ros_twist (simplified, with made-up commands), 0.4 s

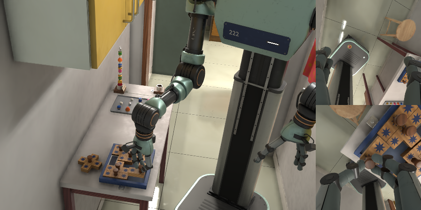R 459 -213 87, -3 -4 -100, -39 -92 5, 9, tips 0 -13 145, 12 14 146, -12 12 146. L 343 216 257, 15 -17 -97, 64 -73 22, 126, tips 0 75 145, 12 -74 147, -12 -74 147. Base. Camera 1248 294 961, -73 -42 -54, -53 84 6

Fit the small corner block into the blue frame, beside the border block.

right_twist: {linear: {x: -0.001, y: -0.001, z: -0.011}, angular: {x: 0.00, y: 0.00, z: 0.00}}
right_gripper: {position: 0.000}
right_thumb: {thumb_x: 0.000, thumb_y: 0.000, thumb_z: 0.000}
right_index: {index_x: 0.000, index_y: 0.000, index_z: 0.000}
right_middle: {middle_x: 0.000, middle_y: 0.000, middle_z: 0.000}
left_twist: {linear: {x: 0.000, y: 0.000, z: 0.000}, angular: {x: 0.00, y: 0.00, z: 0.00}}
left_gripper: {position: 0.126}
left_thumb: {thumb_x: 0.000, thumb_y: 0.000, thumb_z: 0.000}
left_index: {index_x: 0.000, index_y: 0.000, index_z: 0.000}
left_middle: {middle_x: 0.000, middle_y: 0.000, middle_z: 0.000}
cmd_vel: {linear: {x: 0.000, y: 0.000}, angular: {z: 0.000}}
